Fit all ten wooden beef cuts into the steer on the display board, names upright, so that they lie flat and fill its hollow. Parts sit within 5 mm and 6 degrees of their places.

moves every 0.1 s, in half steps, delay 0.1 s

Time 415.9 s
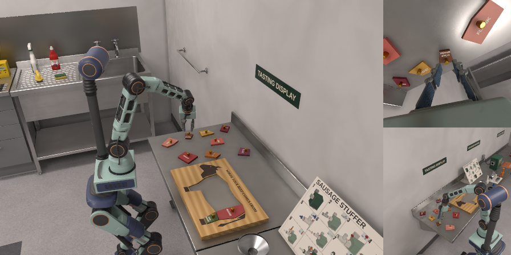C531 R492775703498593537400499497034e431668631

hold
R500502500
hold
hold
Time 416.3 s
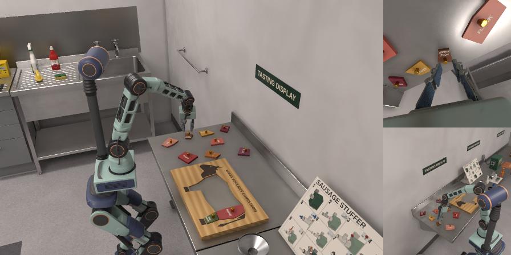C531 R492776704498593537400499497034e431668631

hold
R503508504
R504516509
R505524512
R506528510
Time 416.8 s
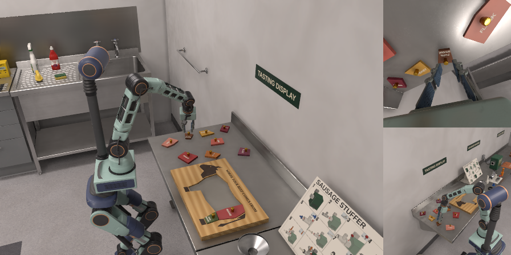C531 R492778705498593537400499497034e433669632

R503526506
R501520503
R500512500
R500506500
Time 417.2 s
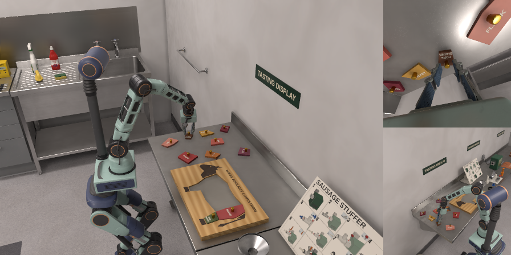C531 R493784706498593537400499497034e437671633

R500502500
hold
R500500500500500500474
hold
hold
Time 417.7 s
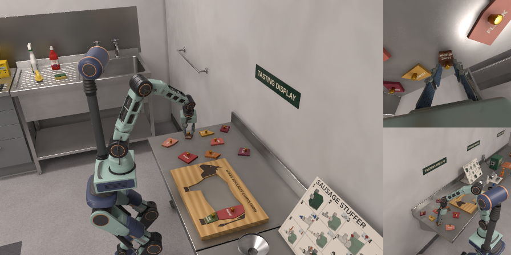C531 R493784706498593537400499497027e437671633

hold
hold
hold
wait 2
R500490500
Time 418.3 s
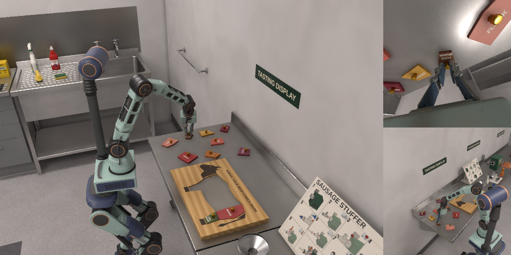C531 R493784706498593537400499497015e437671633

R501480498
R499464493500502500500
R501450482500504500500
R503442463500508500500
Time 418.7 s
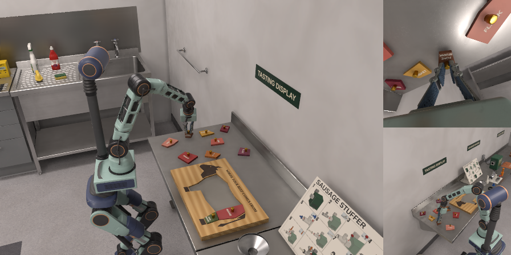C531 R493778705499593538400500498015e432669632

R503442442500514500500
R503448421500518500500
R505458404500522500500
R507474398499524502500
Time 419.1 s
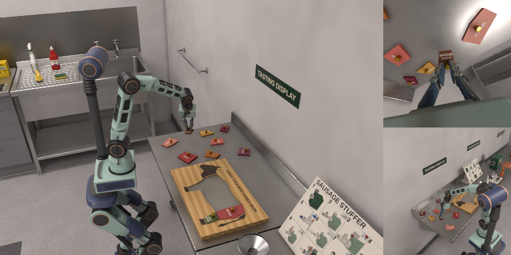C531 R494766691504592538400500509015e417664628

R506488396499524502500
R507498398499524502500
R508500396499526502500
R506502396497526501500
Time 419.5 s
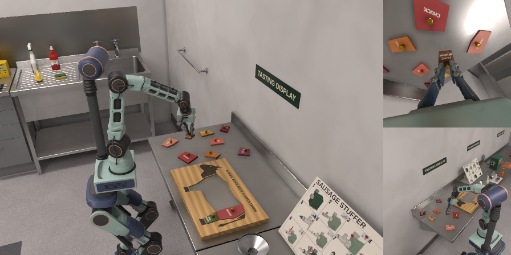C531 R495764668510592537404499528015e408663627

R506502396497524501500
R508500396498524499500
R508500396500524500500
R507500398499524502500
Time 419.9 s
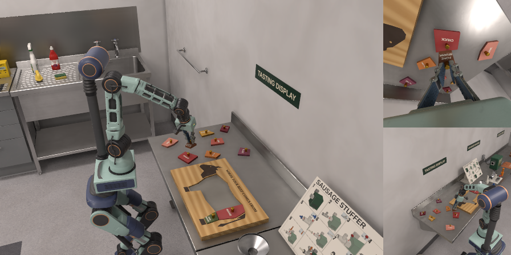C531 R497764645517592534411500546015e404663627

R507500398497526501500
R507500398497526501500
R506500396498526499500
R508500396500524500500
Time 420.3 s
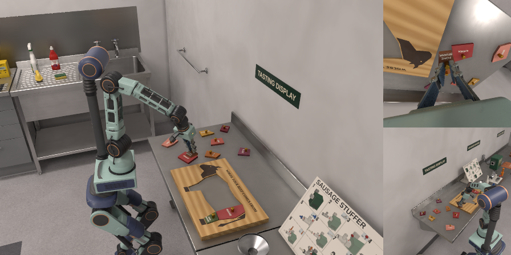C531 R498764622523593530422499562015e405663625

R507500398499524502500
R508504396497526501500
R508508396498526499500
R506516400500524500500
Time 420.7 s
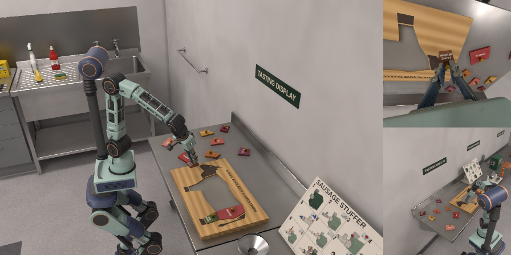C531 R500764599528593525435499576015e410663620

R506526403500524500500
R508530417498520499500
R505528434497516501500
R502522455497512501500
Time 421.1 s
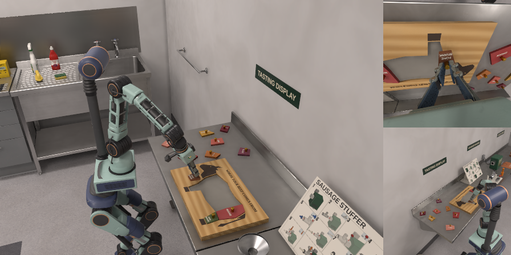C531 R501769581531593521447499585015e416665615

R502518476498506499500
R500512491
R499506497500502500500
R500502500
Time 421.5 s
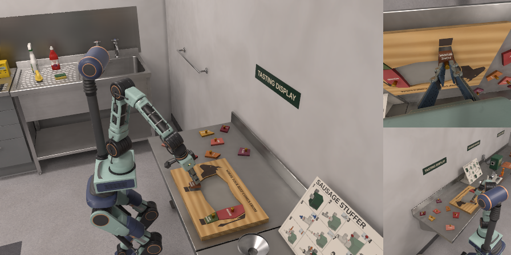C531 R501773575532593519452499587015e420666612

hold
hold
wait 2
R502504501502500501500
R502508501503500502500
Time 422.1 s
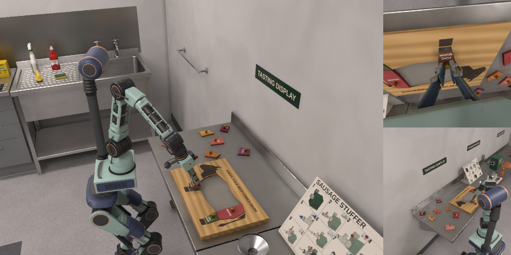C531 R501774575532593518452499588015e420666612

R502510501503500502500
R502508501503498502500
R502508501
R502512501
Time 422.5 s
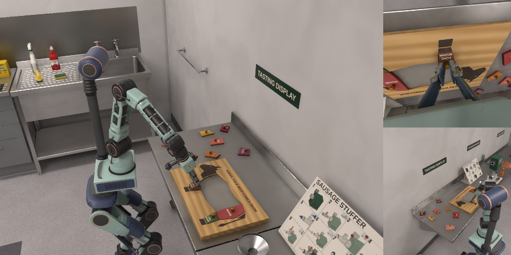C531 R502776575531593521451496587015e422667610

R500512500
R498514499
R497512498
R494510499
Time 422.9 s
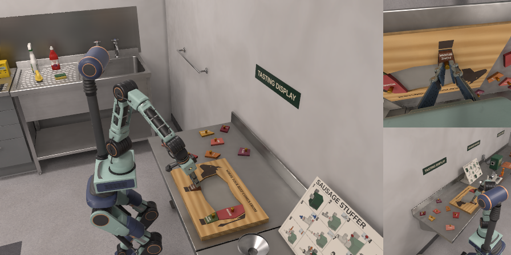C531 R501779575531593521451496587015e423667609

hold
hold
hold
R500504500499500502519
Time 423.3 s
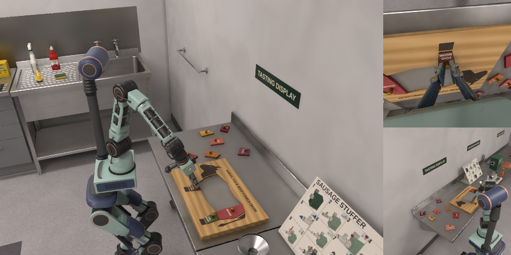C531 R501779575531593521451497587015e423667609

hold
hold
R498504499502500501500
hold
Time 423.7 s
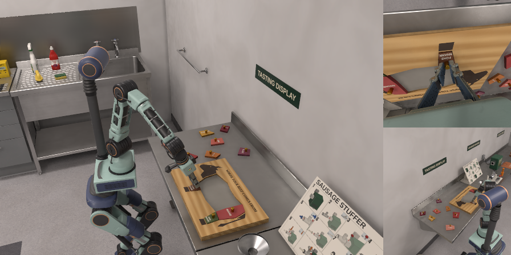C531 R501779575531593521451496587017e423667609

hold
hold
hold
R500496500
R500488500
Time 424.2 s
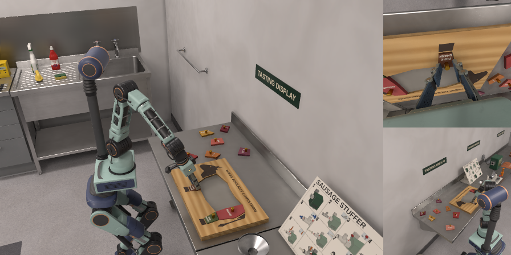C531 R501780575531593521451496587034e423667609

R501476503
R500464509500498500500
R495456525501492498500
R492456543501486498500
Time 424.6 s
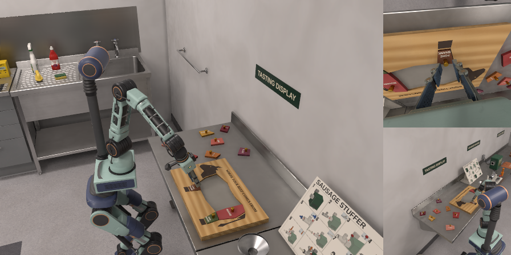C531 R501773576530593522450496587034e419666612

R491462561501480498500
R489472576502474497500
R486484586502472497500
R485494592502470497500
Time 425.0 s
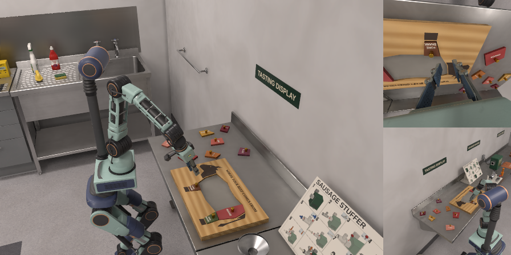C531 R498766590529592527437497577034e412664618

R486500591502470497500
R486502591504470497500
R486502591504470497500
R488504592505470496500
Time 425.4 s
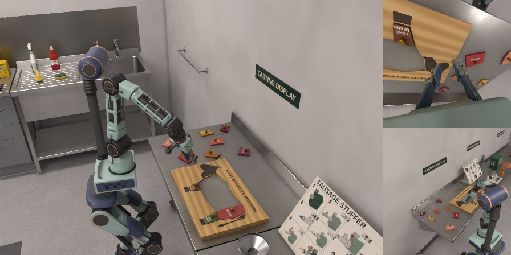C531 R495766611524591534421498561034e407663623

R488512592505470496500
R487524589504470497500
R488530587504472497500
R488530583504474497500
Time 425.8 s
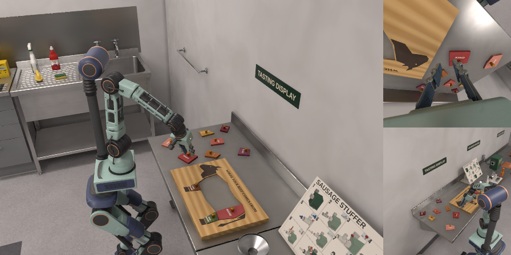C531 R492769628518590540410499544034e406663624

R490526568504478497500
R494522547504484497500
R495516529503490499500
R498508512
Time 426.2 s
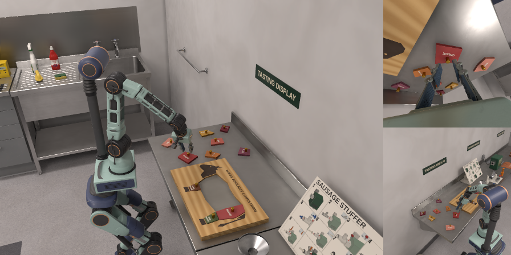C531 R490775644512588545404500527034e410663624

R500504504
R500502500500500500500
hold
R500500500
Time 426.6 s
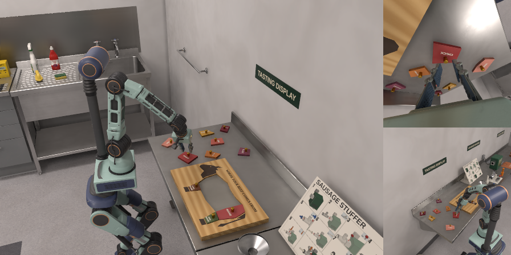C531 R490776645512588545404500526034e410663624

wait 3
R503508504
R506516510
R507526513
R507530513
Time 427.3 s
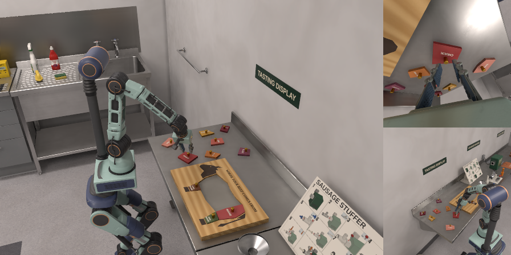C531 R491778647512588545404500526034e413664624

R504526509
R503520504
R502512501
R500506500
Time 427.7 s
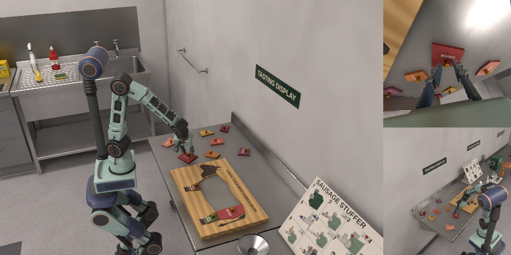C531 R492784648512588545404499526034e417664623

R500502500
hold
hold
R500500500500500500474
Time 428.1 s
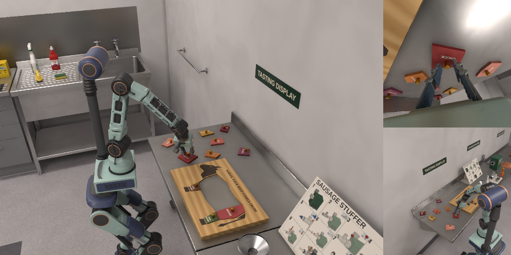C531 R492784648512588545404500526034e417664623

hold
hold
hold
hold
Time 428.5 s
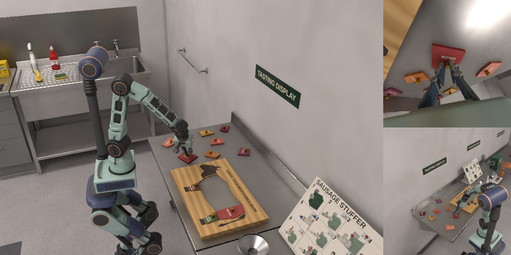C531 R492784648512588545404500526015e417664623

hold
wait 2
R501490498
R501478498
R503462495
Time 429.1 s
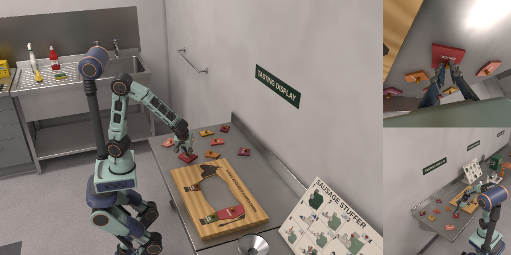C531 R492782648512588545404500526015e416664623

R508452486500502500500
R518444469500506500500
R527440451500510500500
R539448435500512500500
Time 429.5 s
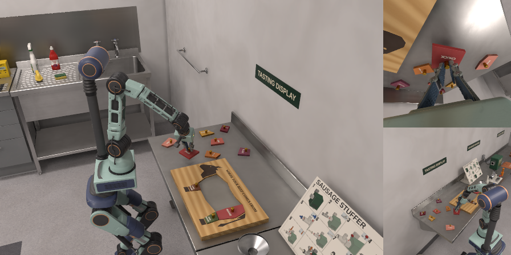C531 R496770642514588545405500531015e411663624

R546458422500514500500
R551476416502516501500
R552490415500518500500
R552498415500518500500e540510465
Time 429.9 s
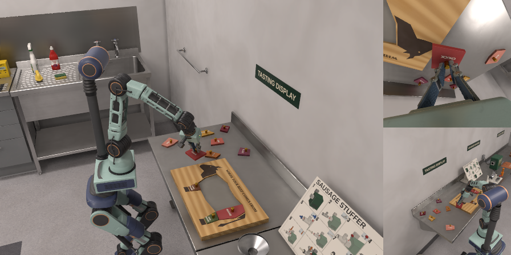C531 R507764624519588543409499542015e418665619

R550500416498516499500
R551502414498516499500
R551506416501518498500
R551516416501518498500
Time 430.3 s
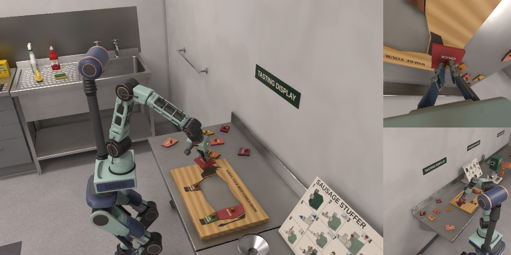C531 R518765605524588541415499553015e428668611

R547526421498516499500
R540530433498512499500
R532530447498510499500
R521524466498508499500
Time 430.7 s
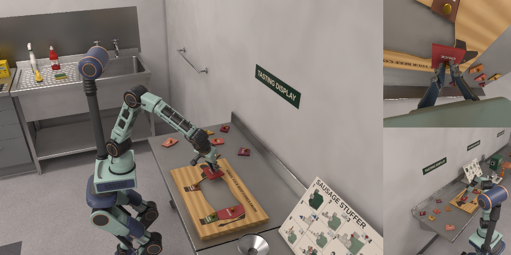C531 R527771590527588538420499560015e437674603

R512518484
R503510495500502500500
R501506498
hold
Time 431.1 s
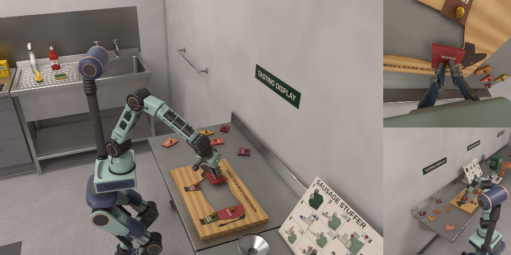C531 R528774587528588537422499562015e439675602

hold
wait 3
R499504502
R499510502
R500512500
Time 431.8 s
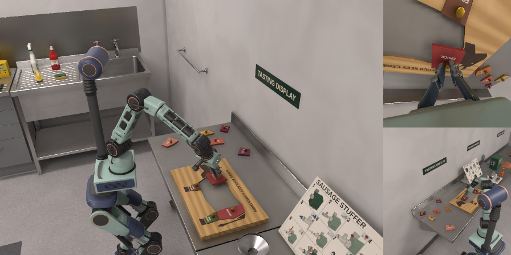C531 R528775588528588537422499562015e439675601

R500512500
R499514502
R501514503
R501512503
